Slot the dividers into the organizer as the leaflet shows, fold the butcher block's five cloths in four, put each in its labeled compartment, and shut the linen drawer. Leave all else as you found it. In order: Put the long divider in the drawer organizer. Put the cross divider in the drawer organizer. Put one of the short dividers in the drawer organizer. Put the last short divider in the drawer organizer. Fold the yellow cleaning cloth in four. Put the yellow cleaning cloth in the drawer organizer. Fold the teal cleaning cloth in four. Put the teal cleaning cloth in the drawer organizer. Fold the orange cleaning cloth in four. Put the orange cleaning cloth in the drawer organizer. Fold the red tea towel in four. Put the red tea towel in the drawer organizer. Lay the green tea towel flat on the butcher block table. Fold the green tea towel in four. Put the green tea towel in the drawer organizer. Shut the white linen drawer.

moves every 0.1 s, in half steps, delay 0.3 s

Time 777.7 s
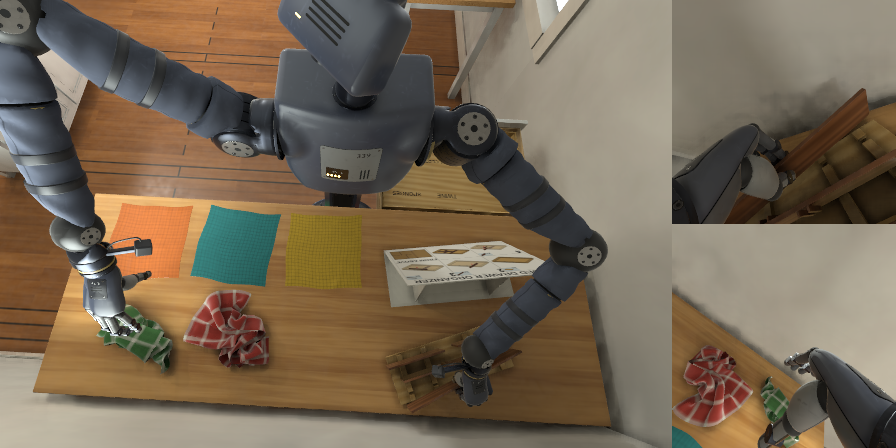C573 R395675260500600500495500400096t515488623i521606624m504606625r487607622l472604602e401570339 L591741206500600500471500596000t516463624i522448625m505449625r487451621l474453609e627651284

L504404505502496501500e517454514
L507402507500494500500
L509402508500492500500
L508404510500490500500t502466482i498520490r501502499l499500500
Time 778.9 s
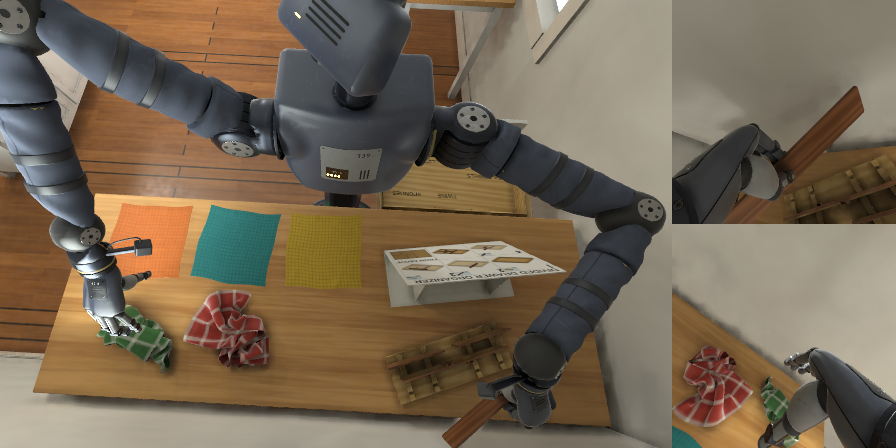C573 R395675260500600500495500400096t515488623i521606624m504606625r487607622l472604602e401571339 L595683210499600500460500592000t516462623i519447625m505449625r488451621l473453609e637629295

L500492500t502467483i500522489m500511494r500501500
hold
hold
Li499521490m497512493r500502499 B498500500
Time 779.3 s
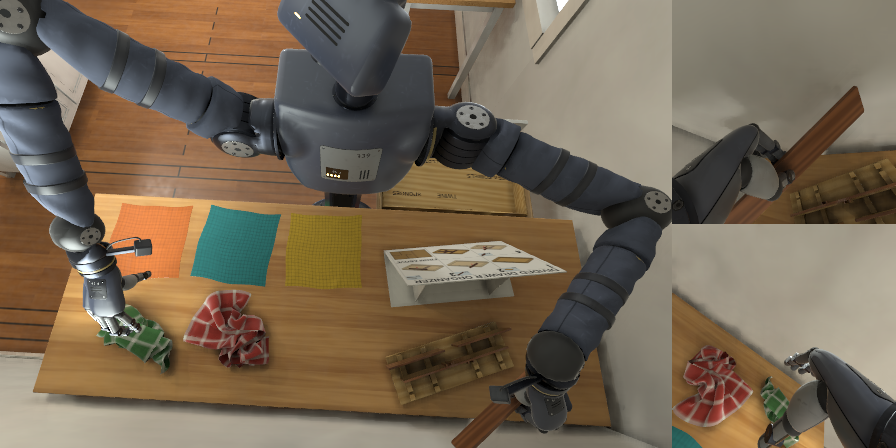C573 R395675260500600500495500400096t515488623i521606624m504606625r487607622l472604602e401570339 L595677211499600500458500591000t516462623i519447625m505449625r488451621l473453609e638628296

B493500500
Lm497513492l501500499 B486500500
B477500500
B469500500
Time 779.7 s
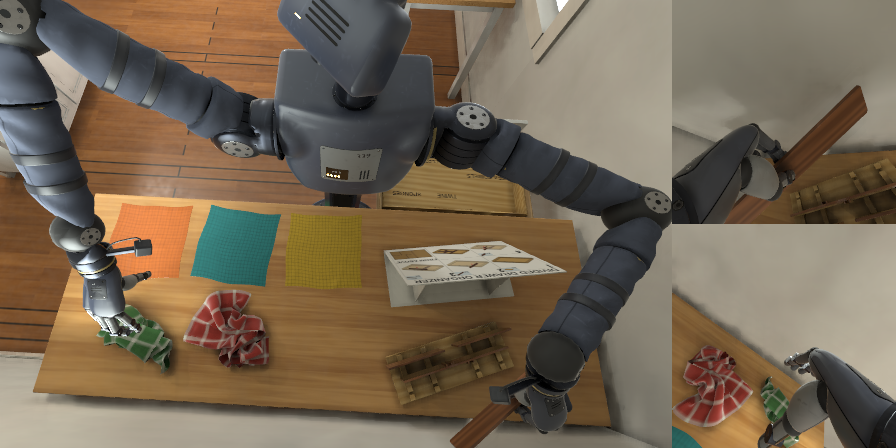C573 R395676260500600500495500400096t515488623i521606624m504606625r487607622l472604602e401570339 L595677210499600500458500591000t516463623i521448625m508449625r488451621l473452609e638628296

Lm501509495l499500500 B462500500
Li498521489m502508496l499499501 B456500500
B449500500
B444500500
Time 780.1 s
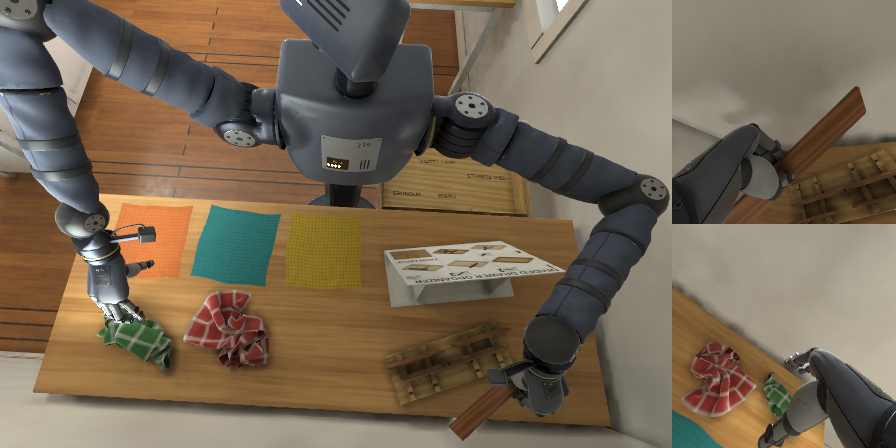C573 R395676268500600500495500400096t515488623i521606624m504606625r487607622l472604602e402570348 L596677219499600500458500591000t516463623i521447626m502450625r488451621l474452608e638628305

Ll500501500 B439500500
B435500501
B431500501
B429500501
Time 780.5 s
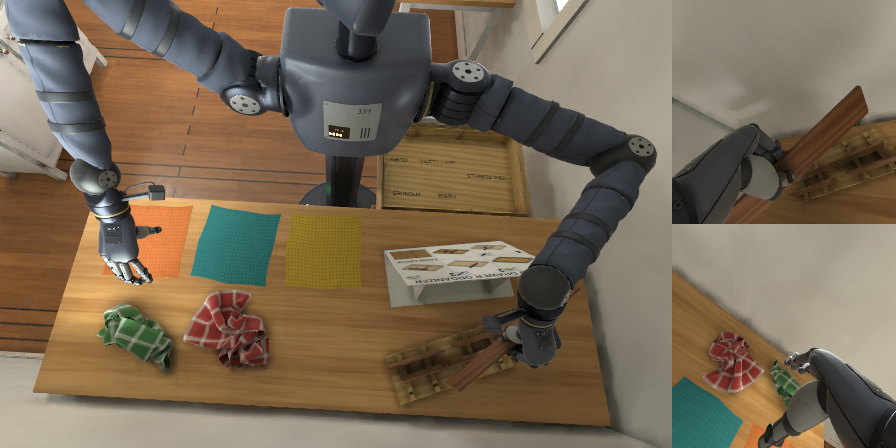C573 R396676289500600500495500400096t515488623i521606624m504606625r487607622l472604602e403570369 L597677240499600500458500591000t516463623i521447626m502449625r488451621l473451609e639628326

Lt501467483m502509494 B428500500
B428500500
B428500500
B428500501
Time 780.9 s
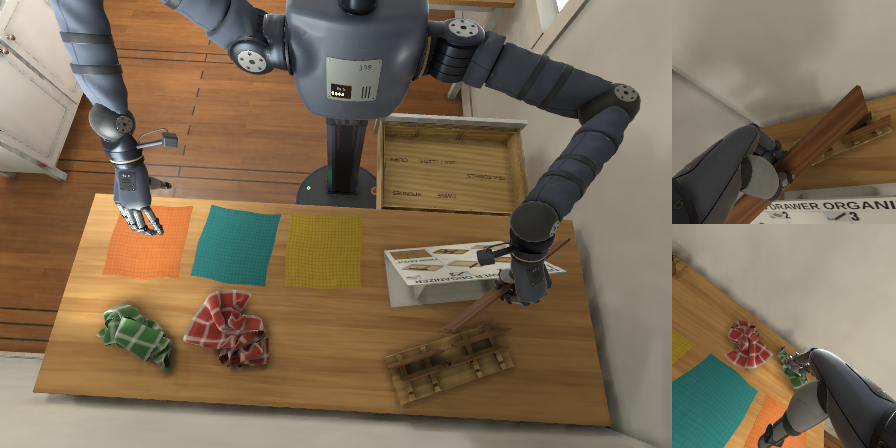C573 R398675319500600500496500400096t515488623i521606624m504606625r487607622l472604602e404570398 L598677270499600500458500591000t516463623i522447626m502449625r488451621l472452609e640628355

B430500501
B434500501
B438500500
B442500500
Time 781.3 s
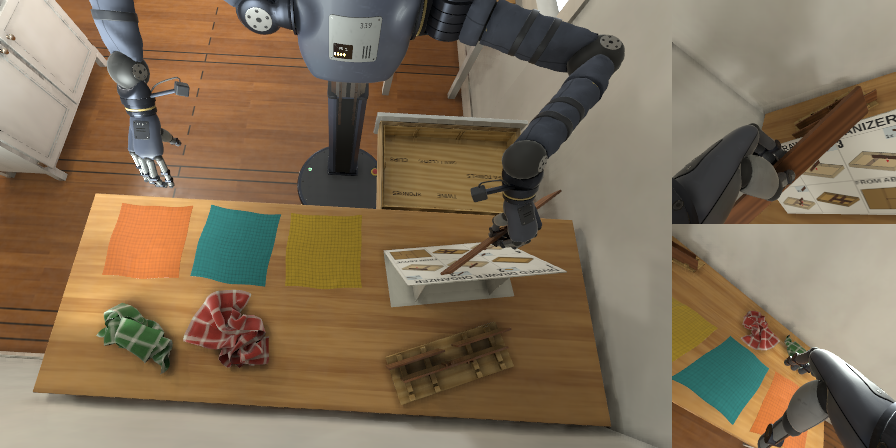C573 R400675353500600500496500400096t515488623i521606624m504606625r487607622l472604602e406571436 L600677305499600500458500591000t516463623i521447626m502449625r488451621l472452609e642628394

B447500500
B453500500
B460500500
B467500500
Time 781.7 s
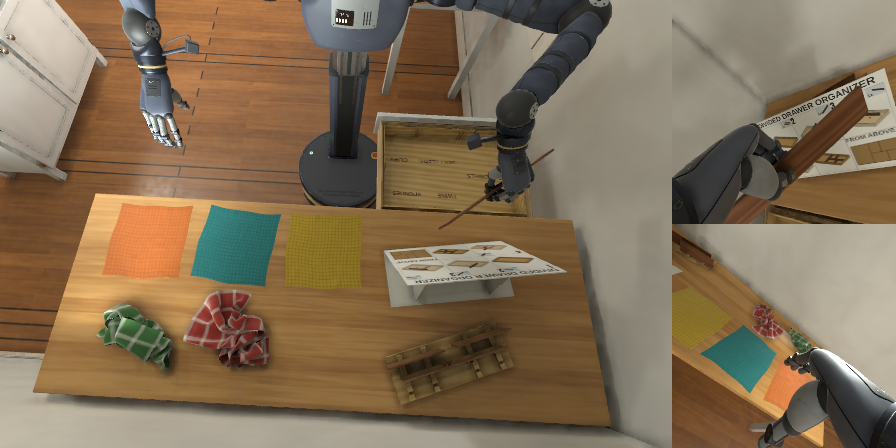C573 R401675377500600500496500400096t515488623i521606624m504606625r487607622l472604602e407571456 L601677328499600500457500590000t516463623i521447626m502449625r488451621l472452609e643628413

B474500501
Lt500467483i498522489m502510495l501501499 B482500500
B490500500
hold
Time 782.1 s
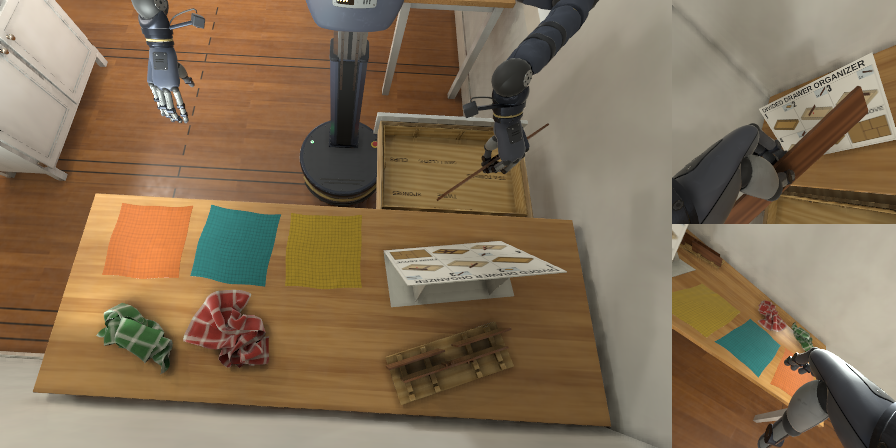C573 R401675395500600500496500400096t515488623i521606624m504606625r487607622l472604602e407571473 L602676346499600499457500590000t516463623i521447626m502449625r488451621l472452609e644628431

hold
hold
hold
Lr500501500l499500500
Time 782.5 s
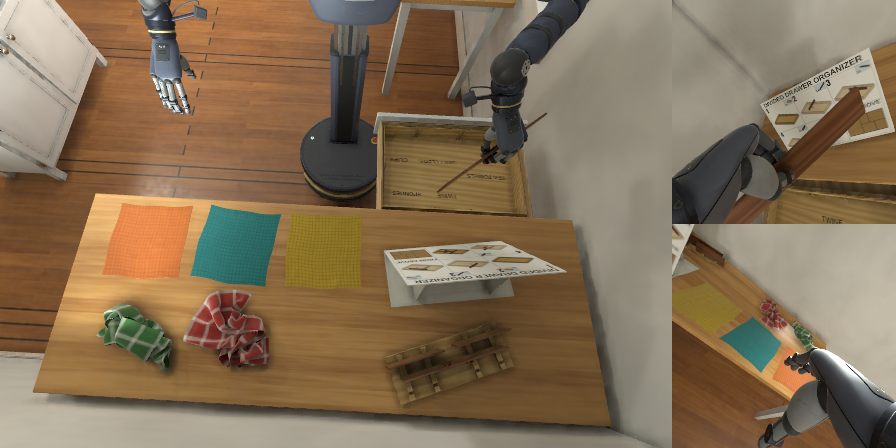C573 R402675400500600500496500400096t515488623i521606624m504606625r487607622l472604602e407571478 L602677351499600500457500590000t515462623i520447626m501450625r488451621l473453608e644628436

hold
hold
Lt500468484m504511494r501502499
hold
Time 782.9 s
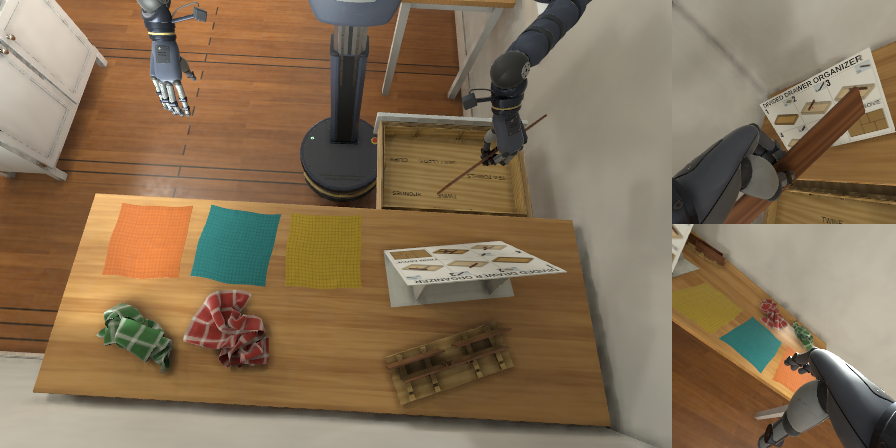C573 R402675399500600500496500400096t515488623i521606624m504606625r487607622l472604602e407571478 L602677351499600500457500590000t515462623i520447626m501449625r487451621l473452608e644628436

hold
L506508509500496500500m497510494
L513520516498490499500
L520532523498486499500
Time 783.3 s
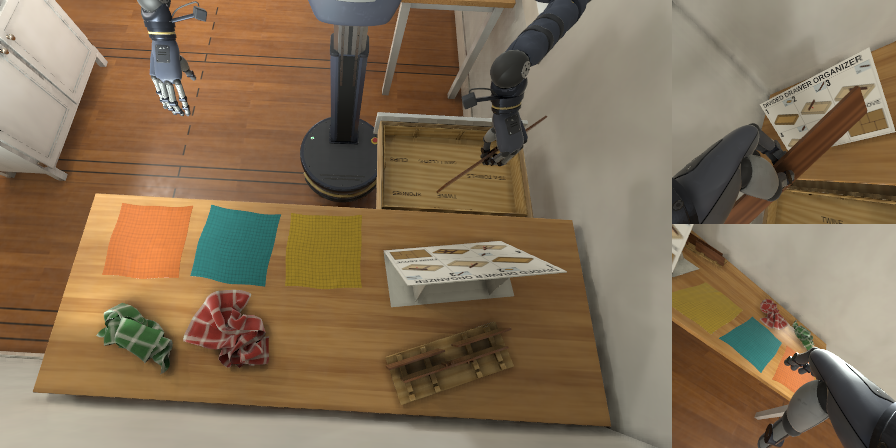C573 R402675399500600500496500400096t515488623i521606624m504606625r487607622l472604602e408570478 L602677351499600500457500590000t515463623i520448625m508449625r488451621l472452609e644628436

L524540528499482497500
L533552534499478497500t502466483l502501500
L535558538499474497500
L537560542499472497500
